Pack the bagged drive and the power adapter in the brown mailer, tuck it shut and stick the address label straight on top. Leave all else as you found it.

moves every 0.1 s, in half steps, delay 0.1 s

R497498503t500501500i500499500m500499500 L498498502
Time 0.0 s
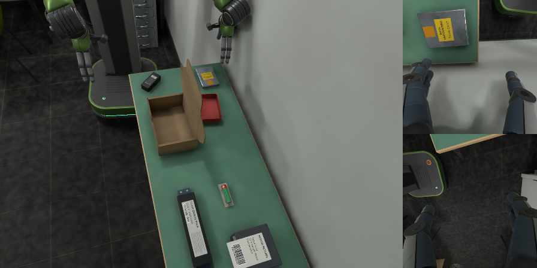C559 R417683423500600500514500401126t500425646i512574647m488574647e379600478 L543695472500600500486500599126t500575645i512426647m488426647e489614516

R499500504498504500500t500505500i500495500m500495500 L494500501498496500500
R499504506498508498500 L486506497492492498500
R502512509497518497500t500504500i500496500m500496500 L475516494487482495500
R503520513495528495500t500504500i500496500m500496500 L461526489479474493500
R506528520493540494500t500504501i500497501m500497501 L444532483473462492500
R504532526492548492500t500514503i500490502m500490502 L431534480467452492500
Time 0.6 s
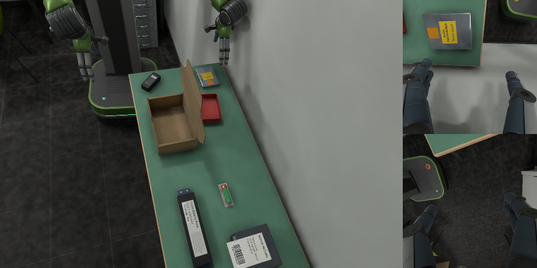C559 R418686424501600498502498400117t500432646i512566647m488566647e377604481 L539698470503600492475509596126t500575645i512426647m488426647e484618521

R503532531490552490500t500504501i500497501m500497501 L419530479468442495500
R501528539490554490500t500511501i500491501m500491501 L410522480472438498500
R498520543492556488500t500498499i500501499m500501499 L406508481477436503500
R496516546492556488500t500507500i500495500m500495500 L401498484482436508500
R493512548494556488500t500491498i500506498m500506498 L398488487487434511500
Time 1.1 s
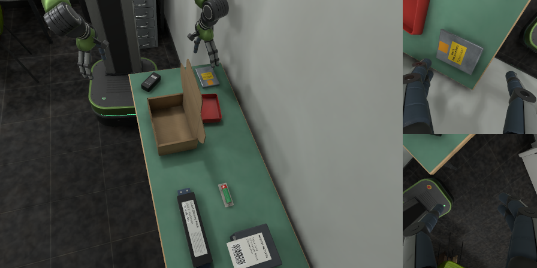C559 R419692431506599490463493407101t500442648i512559648m488559648e368616497 L521703465514596475437528573126t500575645i512426647m488426647e471624533

R493510550494554488500 L398480489492434517500
R492508552494554488500 L397472491496434520500
R492508552495554487500 L397466491499436524500
R492508552495556487500 L395464491500436527500
R492508552495556487500i500501500m500501500 L397462491502436527500
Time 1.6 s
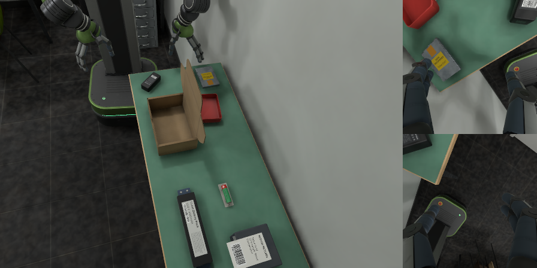C559 R418694440508598484431494428113t500434646i512564647m488564647e360623512 L501699462514596477410522536126t500575645i512426647m488426647e464626541

R493508550494552488500 L403462494502440527500
R494506544494546488500 L413466497501446525500
R494504536496536491500 L431472497499458520500
R496502526497526493500 L449480497501470515500
R496502516499516496500 L469488499500482508500
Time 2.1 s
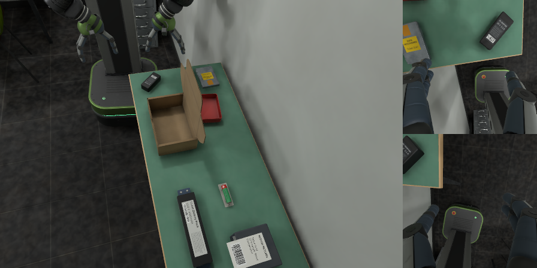C559 R416695451509597477408499461114t500434646i512565647m488565647e351627530 L480691461504598483400503492126t500575645i512426647m488426647e458627550

R498500508498508498500
R499500504 L496498501500496502500
hold
hold
L500498502
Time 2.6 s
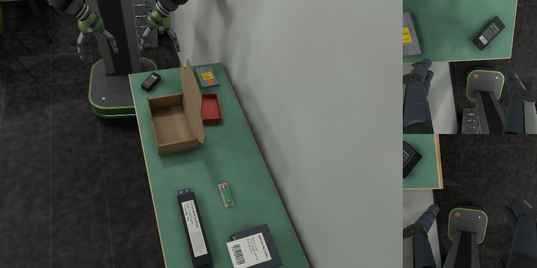C559 R416696452509597476406500466114t500434646i512565647m488565647e350627532 L477690460502599483401500486126t500575645i512426647m488426647e457627550

hold
hold
L500498502
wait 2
R497498503 B500500501
B503497507
B507493519
L498498502 B513488533
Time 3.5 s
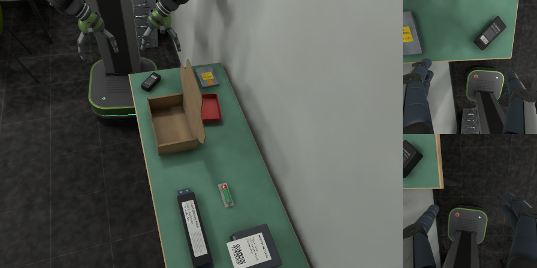C559 R418695451510596476407500463114t500434646i512565647m488565647e350627530 L479690461503599483401500484126t500575645i512426647m488426647e457627550

B518483545
B523479556
B527476565
B530474572
B531472577
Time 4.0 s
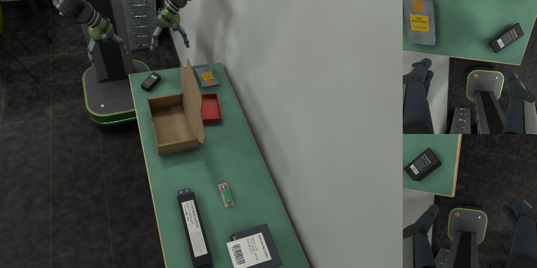C559 R432696443515596478416500445114t500434646i512565647m488565647e349627506 L489690465506599484407500464126t500575645i512426647m488426647e450627549

B532472580
B533472580
B532473578
B530474574
R500500502 B527476568
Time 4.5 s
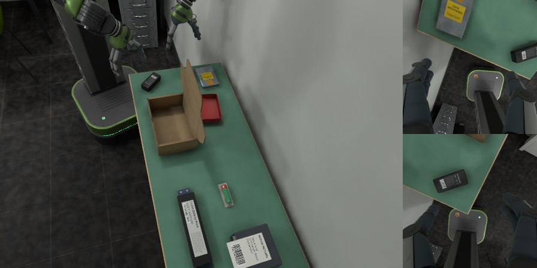C559 R453696438520597483435500424114t500434646i512565647m488565647e357627476 L503690475510599487420500440126t500575645i512426647m488426647e442627544

B524478559
B519482549
B515487537
B509491524
B504496511
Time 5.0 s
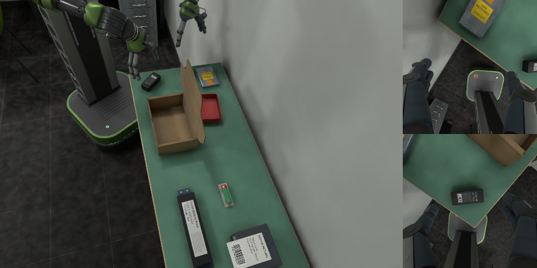C559 R466696437522597487448500414114t500434646i512565647m488565647e365627459 L509690482512599488431500427126t500575645i512426647m488426647e437627541

hold
hold
hold
hold
hold
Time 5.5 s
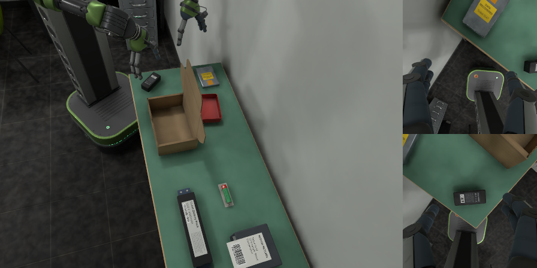C559 R467696438523596487449500414114t500434646i512565647m488565647e365627459 L509690483512599488431500427126t500575645i512426647m488426647e437627541

R498502498 L502502490500494500500
R498504500 L506506483500486500500
R500508502 L515512471502472502500
R499512504 L524518458502458502500
R502516502 L534524442502444502500
